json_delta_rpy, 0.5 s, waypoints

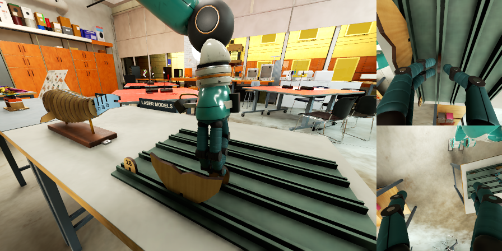R 292 -329 1332, 0 0 -100, 0 100 0, 126, tips 0 -75 146, 12 74 147, -12 74 147. L 394 171 901, -1 -15 -99, 98 18 -3, 15, tips 0 17 145, 12 -15 146, -12 -15 146. Base. Head 41 20. Camera 178 61 1065, 71 62 -34, 66 -75 0

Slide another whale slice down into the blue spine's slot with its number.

{"right": {"position": {"x": -0.2, "y": 0.1, "z": 0.1}}, "left": {"position": {"x": 0.0, "y": 0.0, "z": -3.0}, "grip": 0.00, "thumb": {"thumb_x": 0.0, "thumb_y": -7.7, "thumb_z": 0.8}, "index": {"index_x": 0.0, "index_y": 9.0, "index_z": 0.1}, "middle": {"middle_x": 0.0, "middle_y": 8.6, "middle_z": 0.1}}, "base": {"forward": 0.0, "left": 0.1, "turn_left": 0.0}, "head": {"pan": -0.1, "tilt": 0.0}}
